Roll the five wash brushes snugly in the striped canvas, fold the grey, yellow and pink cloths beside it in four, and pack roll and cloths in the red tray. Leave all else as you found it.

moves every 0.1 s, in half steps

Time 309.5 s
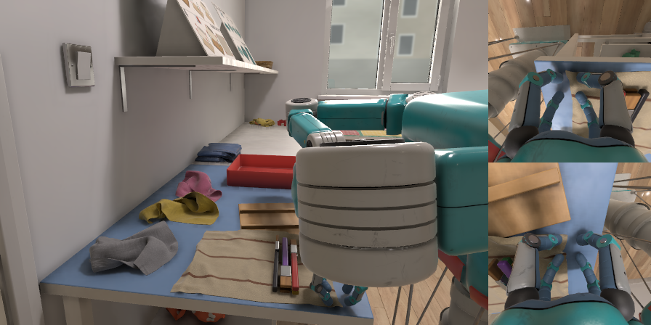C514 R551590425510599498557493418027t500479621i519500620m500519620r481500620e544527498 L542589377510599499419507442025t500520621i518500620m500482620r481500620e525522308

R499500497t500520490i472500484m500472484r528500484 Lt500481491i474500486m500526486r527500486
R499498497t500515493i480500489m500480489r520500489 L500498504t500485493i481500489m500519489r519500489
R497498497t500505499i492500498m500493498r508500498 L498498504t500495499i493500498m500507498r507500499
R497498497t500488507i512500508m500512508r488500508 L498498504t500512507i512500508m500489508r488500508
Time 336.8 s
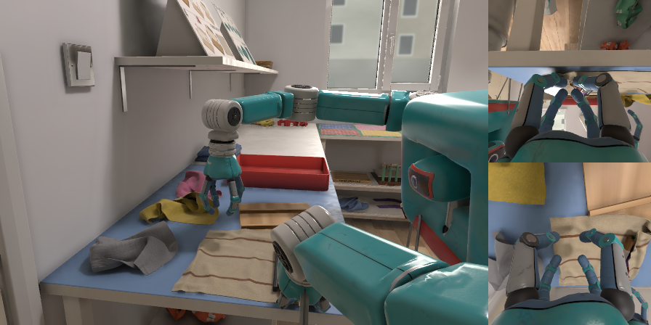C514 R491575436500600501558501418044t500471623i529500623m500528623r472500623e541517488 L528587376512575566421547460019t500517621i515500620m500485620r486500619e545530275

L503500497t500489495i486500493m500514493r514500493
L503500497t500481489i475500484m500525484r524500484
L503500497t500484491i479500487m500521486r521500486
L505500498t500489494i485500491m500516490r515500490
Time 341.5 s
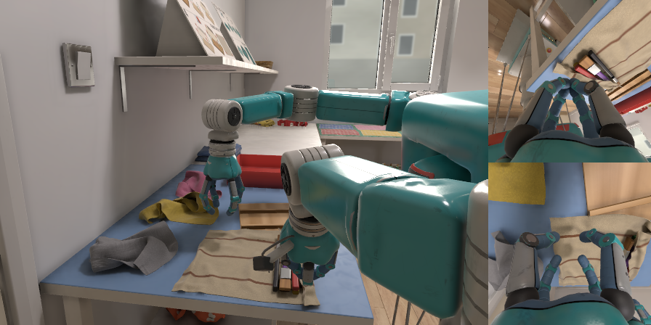C514 R491575436500600501558501418044t500471623i529500623m500528623r472500623e541517488 L528577373507591542401500517002t500507624i507500624m500492624r494500624e540522280

L502496501499502502500i493500496
hold
Lt500495497
Lt500498499i499500499m500503498r501500499
Lt500514504i518500506m500486504r482500505
Lt500536506i557500504m500460506r442500504
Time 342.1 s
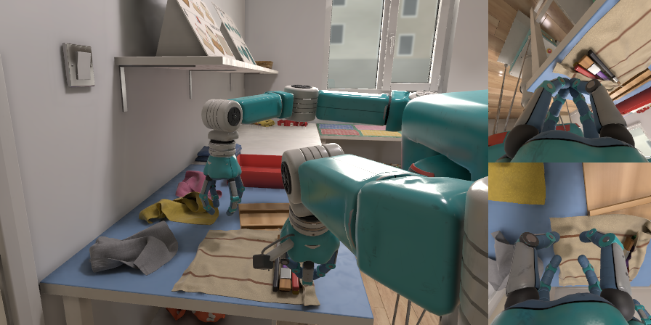C514 R491575436500600501558501418044t500471623i529500623m500528623r472500623e541517488 L528577373507591542401500517006t500510624i509500624m500491624r491500625e539521280

Lt500556502i580500490m500445502r419500490
Lt500549497i573500480m500447496r427500480
Lt500533494i541500482r457500480
Lt500516495i517500489m500481494
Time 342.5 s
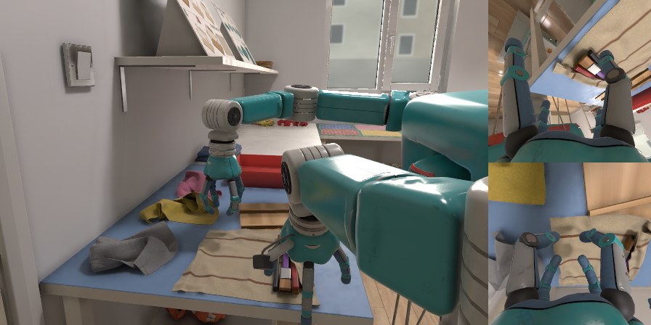C514 R491575436500600501558501418044t500471623i529500623m500528623r472500623e541517488 L528577373507591542401500517118t500566626i587500616m500435626r413500616e539521280

Li508500494r493500494
Li507500494r495500495
Lt500498500i505500496m500503501r497500497
L503500499t500489503i499500500m500516504r500500501
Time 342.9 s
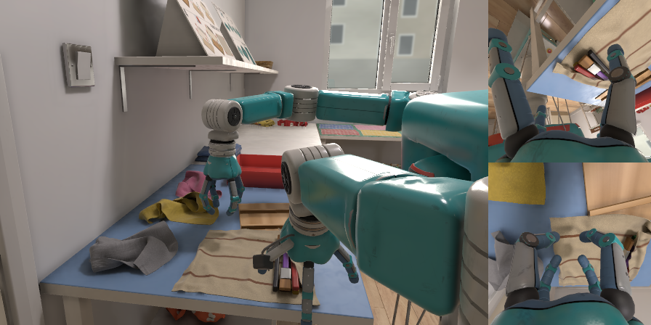C514 R491575436500600501558501418044t500471623i529500623m500528623r472500623e541517488 L528577373507591542401500517126t500573624i595500609m500428623r405500609e539521280

L503502499t500495500i501500499m500505500r498500499
Lt500497499
L502500501t500500498m500498497
L502502501t500498499m500500498
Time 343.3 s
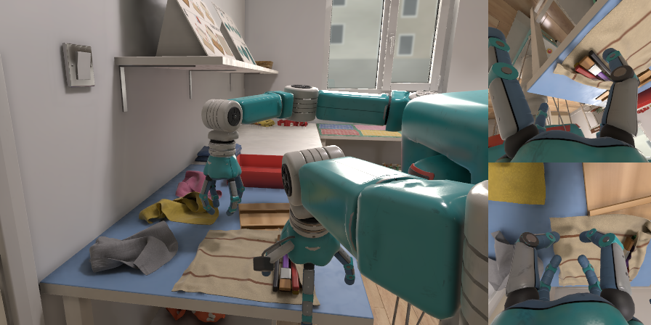C514 R491575436500600501558501418044t500471623i529500623m500528623r472500623e541517488 L528578373507591542401500517119t500566624i596500609m500434624r403500608e540522280

Lt500497499m500503499
L502502501t500496500m500502500
Lt500493501i499500501m500511502r501500501
L500502500t500498500i501500500m500503500r501500500
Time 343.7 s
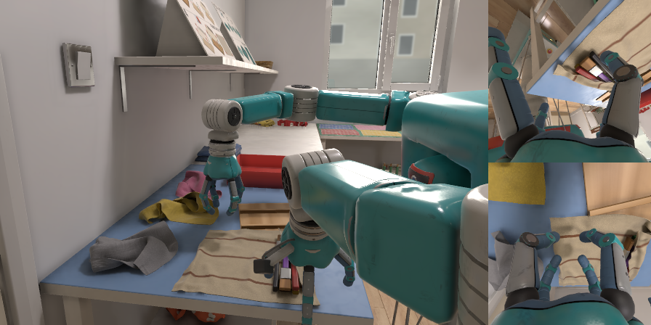C514 R491575436500600501558501418044t500471623i529500623m500528623r472500623e541517488 L528579373507591542401500517110t500562623i596500609m500438623r403500608e539522281

Lt500498500m500504500
L502502501t500499499m500502499
Lt500495500m500503500
L503502499t500497500m500504500r497500497
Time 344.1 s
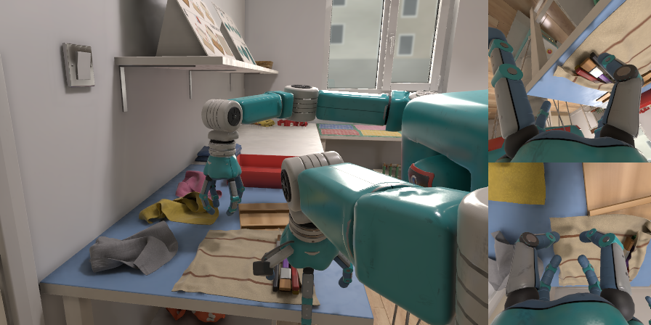C514 R491575436500600501558501418044t500471623i529500623m500528623r472500623e541517488 L528580373507591542401500517102t500558623i595500609m500443623r407500612e539523281

Lt500496500m500504500
L503502499t500497500m500504500
L502502501t500491500m500504500
Lm500504500
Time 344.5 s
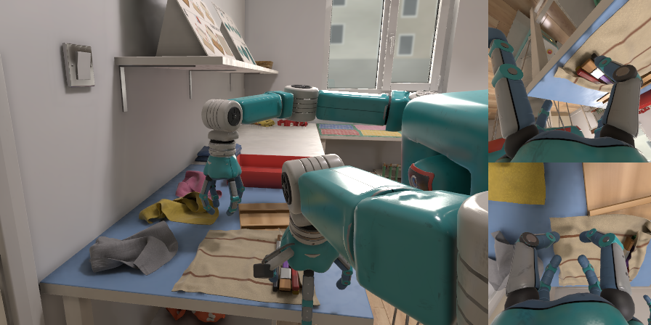C514 R491575436500600501558501418044t500471623i529500623m500528623r472500623e541517488 L528580373507591542401500517092t500553623i595500610m500447623r408500612e539523281

L502500501t500491500m500504500
L502502501m500504500
Lt500494500m500504500
L501502498m500504500
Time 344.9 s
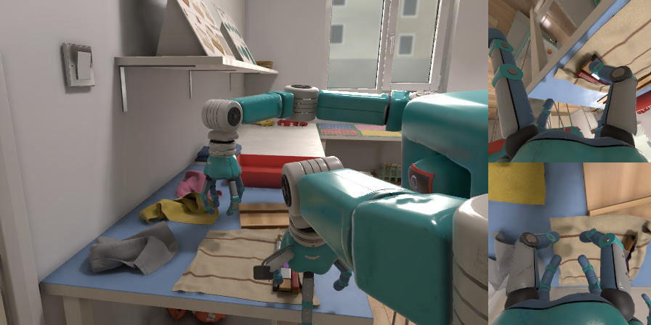C514 R491575436500600501558501418044t500471623i529500623m500528623r472500623e541517488 L528581374507591542401500517079t500544623i595500610m500452623r408500612e539524281

Lt500496500m500510500
L502502501t500496500m500505500
Lt500495500m500506500
L502502501t500495500m500505500
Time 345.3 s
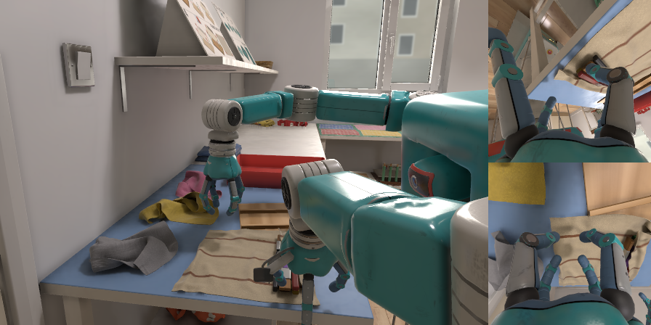C514 R491575436500600501558501418044t500471623i529500623m500528623r472500623e541517488 L528582374507591542401500517067t500539623i595500610m500458623r408500612e539524281

Lt500495500m500505500
L501502498t500495500m500505500
Lt500495500m500506500
L502502501t500495500m500506500
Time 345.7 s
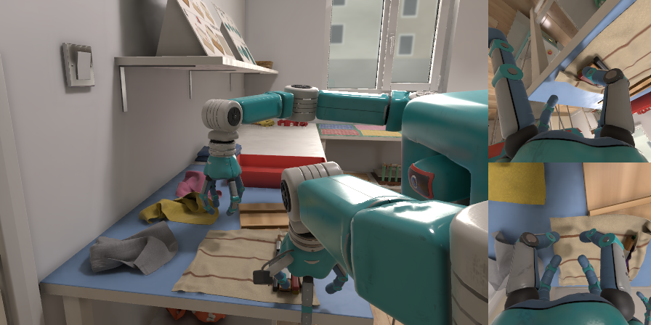C514 R491575436500600501558501418044t500471623i529500623m500528623r472500623e541517488 L528583373507591542401500517056t500533623i595500610m500464624r408500612e539525281

Lt500495500m500506500
L502502501t500496500m500506500
Lt500495500m500506500
L502502501t500496500m500506500
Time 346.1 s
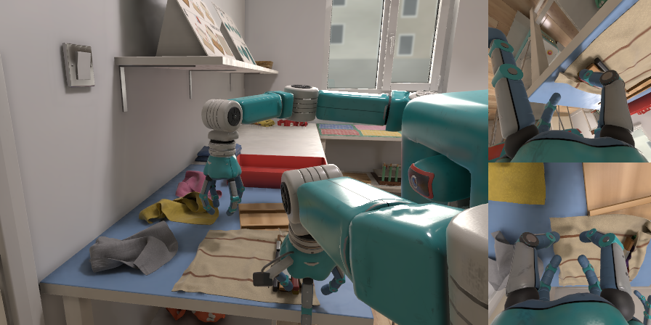C514 R491575436500600501558501418044t500471623i529500623m500528623r472500623e541517488 L528584374507591542401500517043t500528623i595500610m500471624r408500612e539525281

Lt500495500m500506500
L503502499t500496500m500506500
L503502499t500493497i500500499m500510496r497500497
Lt500497500i501500499m500504500r496500497
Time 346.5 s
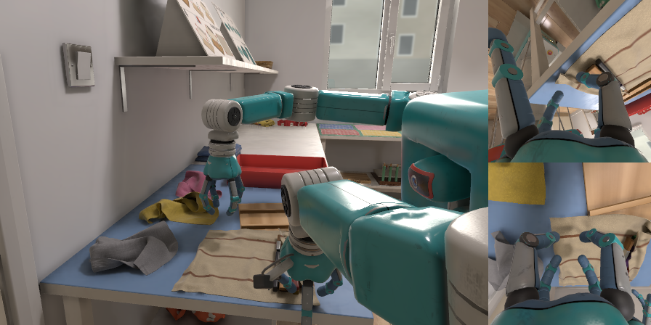C514 R491575436500600501558501418044t500471623i529500623m500528623r472500623e541517488 L528585374507591542401500517030t500522623i595500610m500478623r408500612e539526281

L502500501t500495498i501500499m500508497r497500497
Lt500489495i499500500m500517492r499500499
Lt500499500i502500498m500502500r497500497
Lt500494498i501500499m500509496r498500498
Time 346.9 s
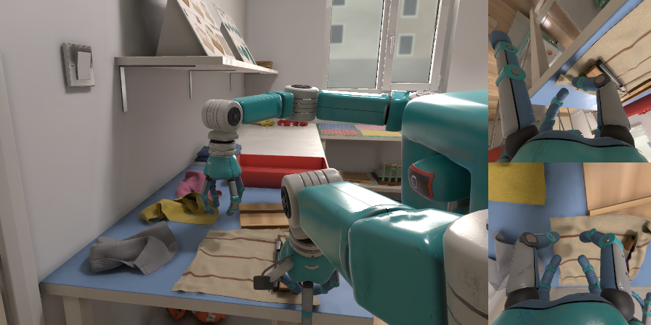C514 R491575436500600501558501418044t500471623i529500623m500528623r472500623e541517488 L528585374507591542401500517009t500513619i592500612m500490618r408500612e539526281

Lt500506504i504500496m500491505r496500496
L502500501
L504506502t500506503m500490504
L505510502t500504501m500493502
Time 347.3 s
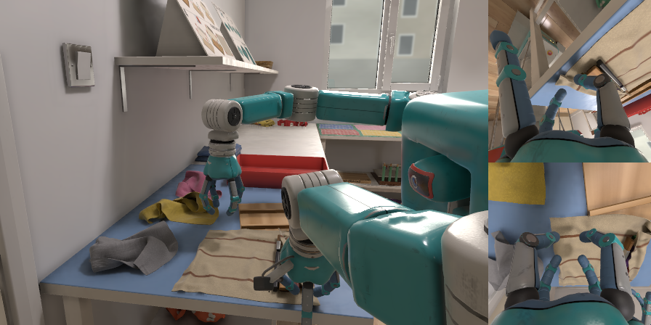C514 R491575436500600501558501418044t500471623i529500623m500528623r472500623e541517488 L528586374507591542401500517022t500518623i592500612m500483623r408500612e539527281

L504508502499502502500t500503500
L502508501
L502508501500500500500
L502508501m500499500e498500505
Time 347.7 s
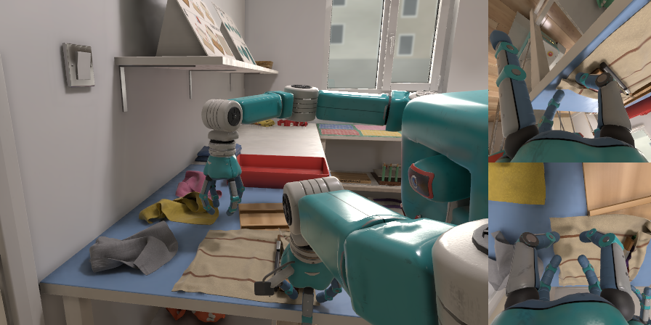C514 R491575436500600501558501418044t500471623i529500623m500528623r472500623e541517488 L529588374507591541402500518029t500521623i592500612m500479623r408500612e538528282

L502508501
L502504501
hold
Lm500501500
Lt500494498i503500497m500509497r497500497
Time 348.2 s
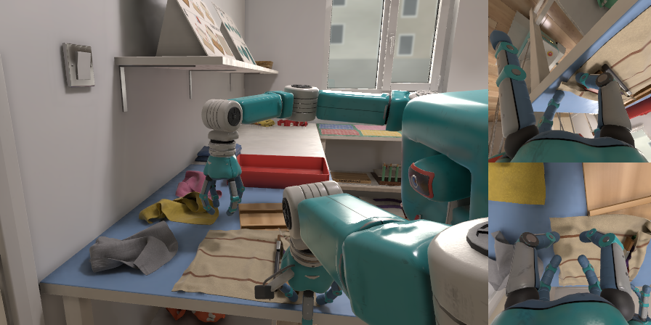C514 R491575436500600501558501418044t500471623i529500623m500528623r472500623e541517488 L529589374507591542402500517029t500521623i592500612m500479623r408500612e538528282

L503502499t500489495i501500500m500516492r499500499
Lt500485493i498500502m500521489r502500502
Lt500494498i495500504m500508497r504500503
Lt500503503m500495504r504500503
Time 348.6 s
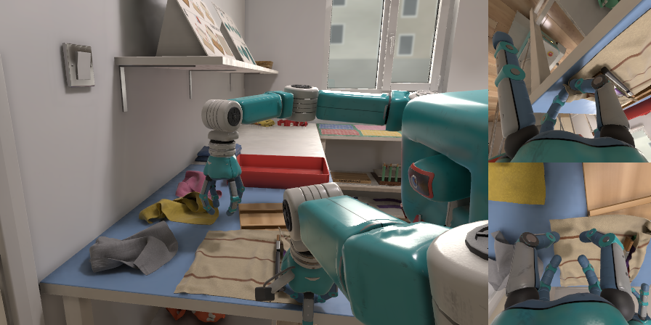C514 R491575436500600501558501418044t500471623i529500623m500528623r472500623e541517488 L529590374507591542402500517002t500510619i590500614m500494616r411500615e538528282

Lt500504503m500494505r502500502
L503496499i499500501
Lt500499500m500501500
L503498499t500500501i501500499m500500501r498500499
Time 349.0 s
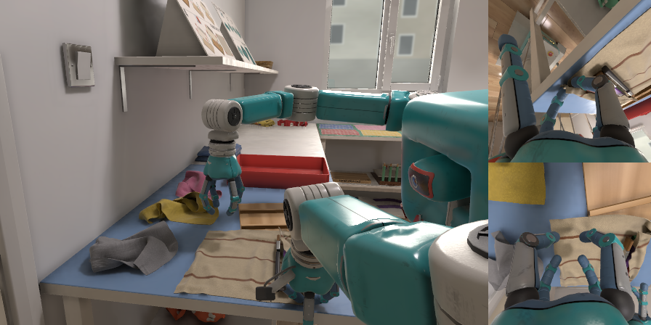C514 R491575436500600501558501418044t500471623i529500623m500528623r472500623e541517488 L529590374507591542402500517009t500512621i588500616m500490620r414500617e538528282

Lt500498500i502500499m500502500
L504498500t500497499i500500499m500504498r498500499
Lt500494498i499500500m500508496
L504498500t500494498i498500501m500508496r502500501
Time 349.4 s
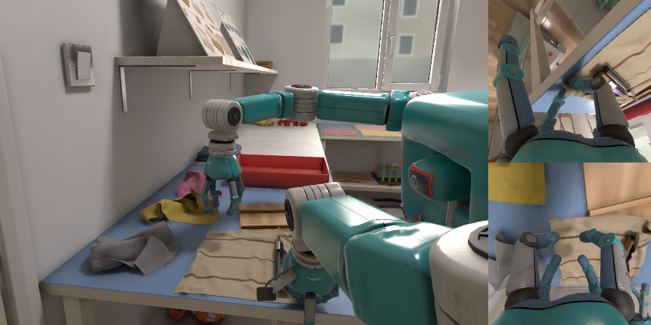C514 R490575436500600501558501418044t500471623i529500623m500528623r472500623e541517488 L529590374507591542402500517001t500509620i586500616m500494618r412500616e538528282

L504498500t500495498i494500503m500507497r503500502
Lt500495498m500507497
L503498499t500494497i494500503m500508496
Li495500503m500509495
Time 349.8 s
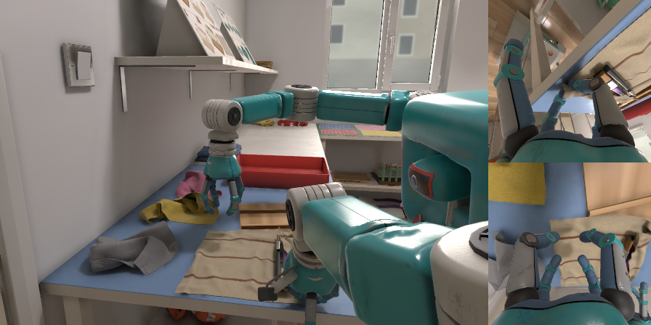C514 R491575436500600501558501418044t500471623i529500623m500528623r472500623e541517488 L530590374507591542402500517000t500508620i581500619m500495619r417500619e538528282

L503498499t500495498i496500502m500507497
L504498500i496500502
Li496500502m500507496
L504500500t500492496m500511494
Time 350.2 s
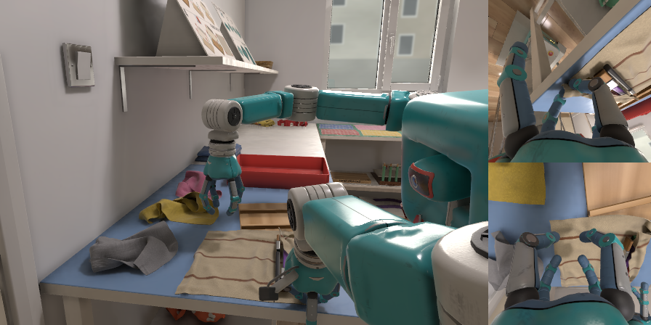C514 R491575436500600501558501418044t500471623i529500623m500528623r472500623e541517488 L530590374507591542402500517000t500508621i576500621m500495620r417500619e539528282

Lt500489494m500514491
Lt500487493m500516489
L503500499t500485491m500519486
Lt500483489m500522483
Lt500483488m500523482
hold
Li501500500
Lt500487492i506500497m500517488r496500497
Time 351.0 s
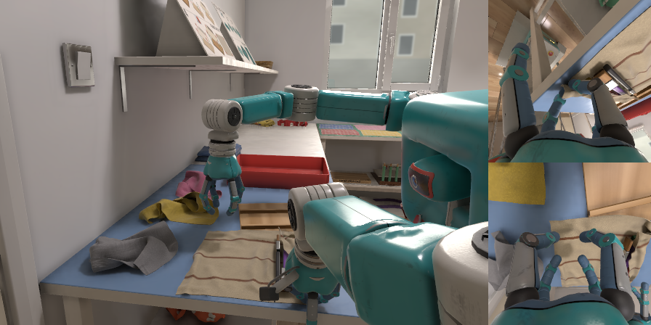C514 R491575436500600501558501418044t500471623i529500623m500528623r472500623e541517488 L530590374507591542402500517000t500507621i576500622m500495620r417500619e539528282

L503502499t500498499i512500494m500503498r494500496
L500502500t500506502i516500490m500493503r489500492
L498502499t500509502i512500492m500489503
Lt500510503i508500494m500488504r494500495
